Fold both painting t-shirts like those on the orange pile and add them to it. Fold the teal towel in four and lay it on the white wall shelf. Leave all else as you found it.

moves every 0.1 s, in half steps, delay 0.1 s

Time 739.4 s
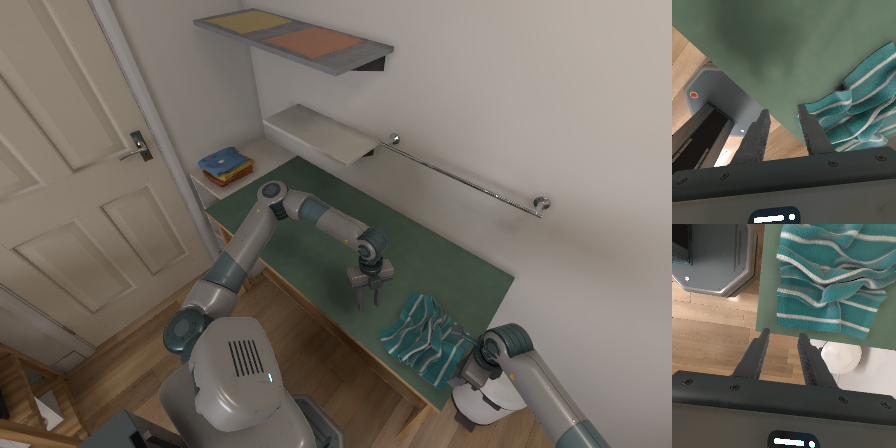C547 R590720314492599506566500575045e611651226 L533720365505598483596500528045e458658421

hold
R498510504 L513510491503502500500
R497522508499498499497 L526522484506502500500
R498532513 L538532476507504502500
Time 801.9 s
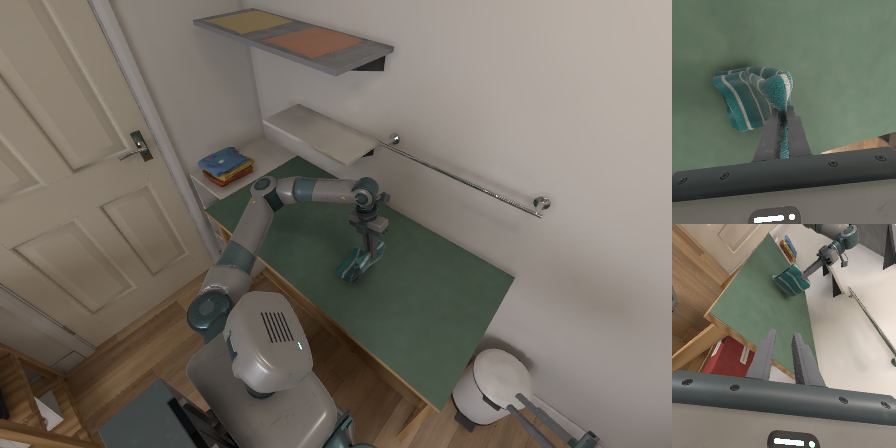C547 R619707295453525584549427549026e591684177 L538710412519597483572474436010e443669441

R521448473520504498500 L472446523481500479500
R521448473520504498500 L472446523481500479500
R521450473519504497500 L470444524481500479500
R518452473517504498500 L470444524481500479500
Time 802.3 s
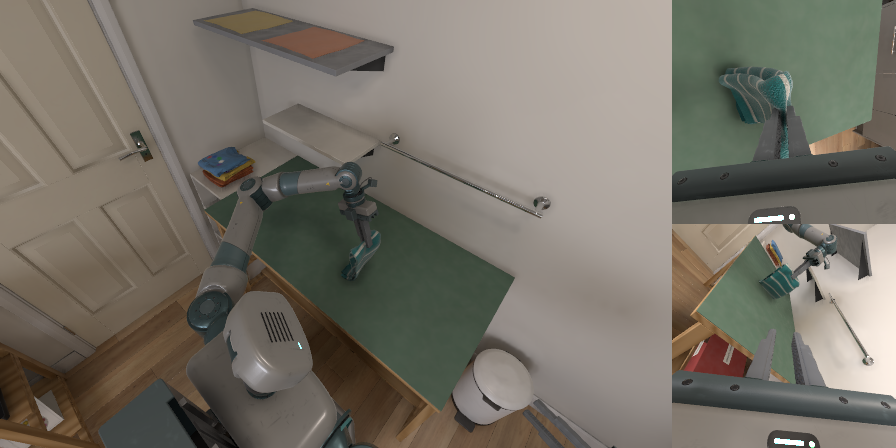C547 R623698291455516588549422539026e589685175 L533701416531591473568459440010e432671442

R520452474516504497500 L472442523481500479500
R518454475516504497500 L473438521481500479500e448504499
R517458477516504497500 L473434521480500478500
R515460478514502498500 L472430523480500478500
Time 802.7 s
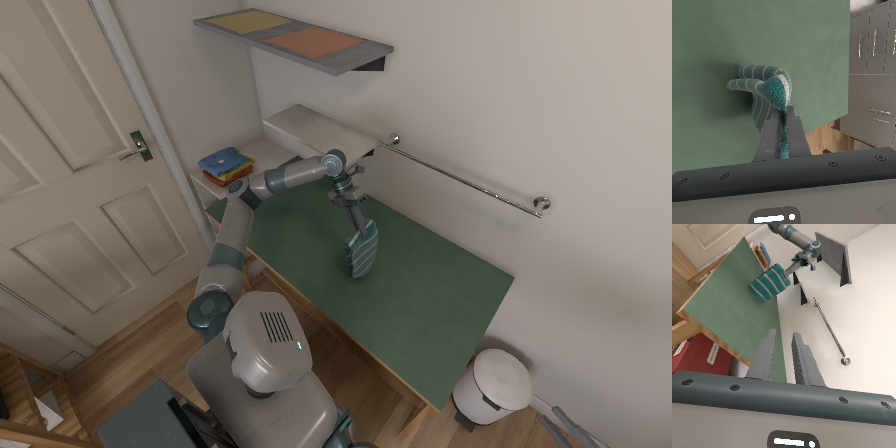C547 R627690286457508590548417530026e587687174 L529691420541583463562445445010e423672442

R514464479514502498500 L472430523480500478500
R512466481513502499500 L472430523481500476500
R511472485510502499500 L473432521483500478500
R509474486510502499500 L472432520483500481500
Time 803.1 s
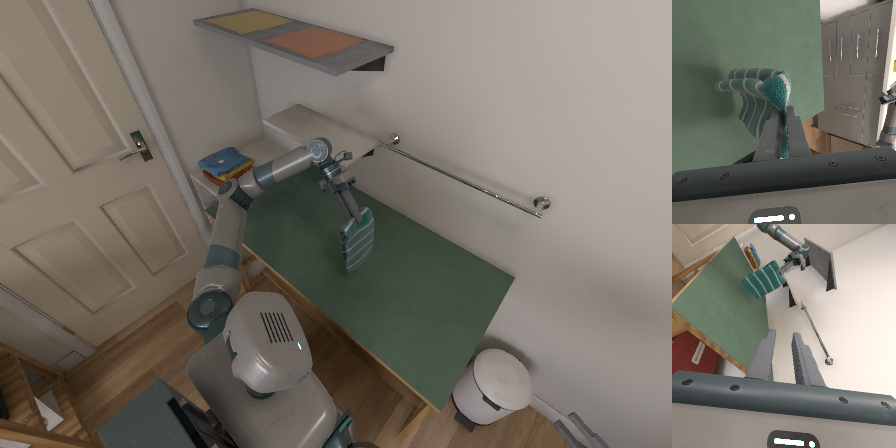C547 R630685283459501591548415522026e587687174 L524679424552572454554431452010e416673442

R506478489507502499500 L472432520484500482500
R505482490507502499500 L472432520484500482500
R502486493 L473430521484500482500
L473434521484500482500e480498496
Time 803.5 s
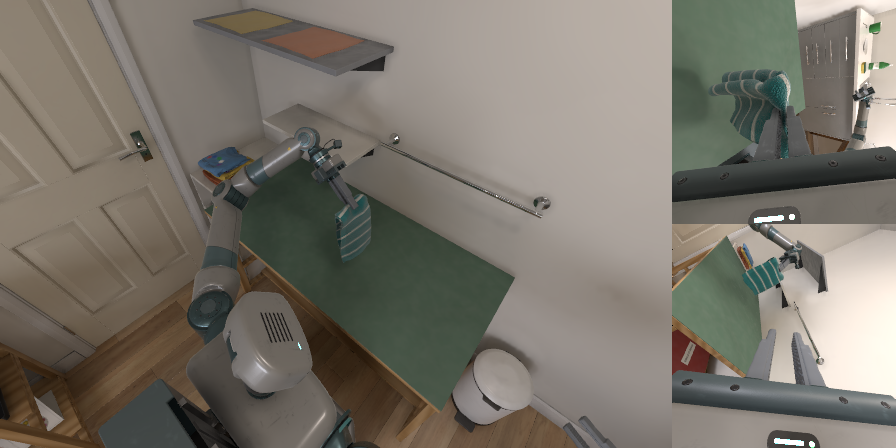C547 R631681281460497592547414518026e587687173 L520668428559562448546422459010e413673441

R499494499 L479454516
L487476506
L496492501497500497500
L499498499
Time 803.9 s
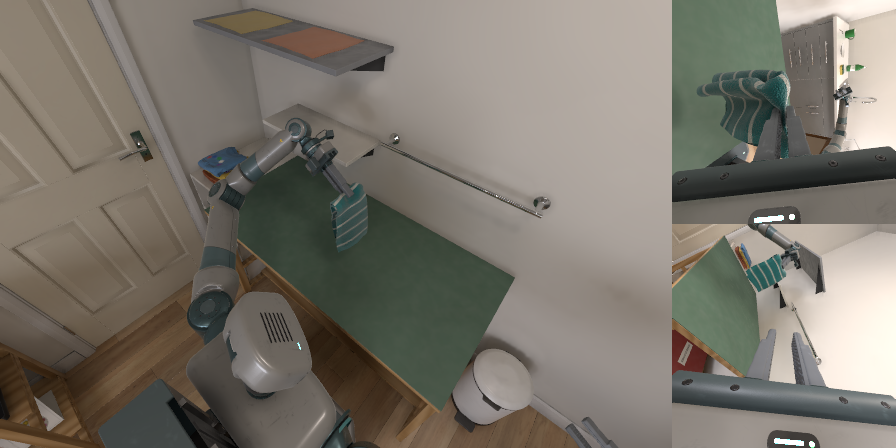C547 R632680281460497592547414518026e587688173 L517660430563555445541417464010e411673441

hold
hold
hold
R496498498
